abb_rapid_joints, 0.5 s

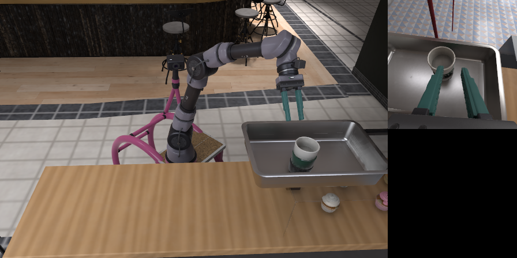R joints -37 10 -37 60 -50 91 -164, 800 -142 397, 56 -46 -69, -66 -75 -4, 32. Camera 1077 -945 973, -52 58 -63, 74 67 1
MoveAbsJ [-36.6,9.8,-36.6,59.9,-50.4,90.5,-164.3], vmax, fine, tool0;
g_MoveTo 32.0;

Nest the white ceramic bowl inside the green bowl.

MoveAbsJ [-44.6,5.0,-34.3,62.0,-61.4,98.4,-161.6], vmax, fine, tool0;
g_MoveTo 72.0;
